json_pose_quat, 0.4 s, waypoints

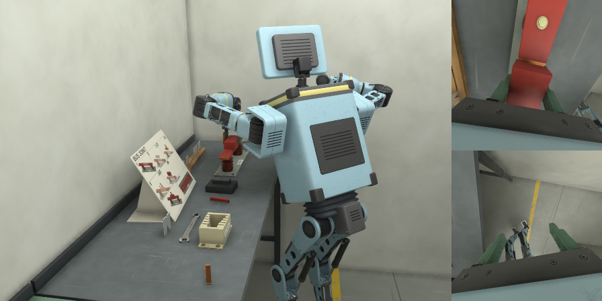R 360 -366 205, 1 0 -100, -35 -94 0, 89. L 539 90 112, 0 1 -100, -68 -73 0, 57. Base. Camera -1311 1188 724, 83 -47 -29, -50 -86 -4
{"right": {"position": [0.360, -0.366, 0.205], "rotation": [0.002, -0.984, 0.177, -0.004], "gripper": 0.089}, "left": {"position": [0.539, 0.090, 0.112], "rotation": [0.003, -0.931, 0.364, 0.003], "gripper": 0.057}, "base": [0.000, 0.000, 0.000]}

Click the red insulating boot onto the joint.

{"right": {"position": [0.361, -0.366, 0.205]}, "left": {"position": [0.539, 0.090, 0.089], "rotation": [0.005, -0.931, 0.366, -0.001], "gripper": 0.048}}
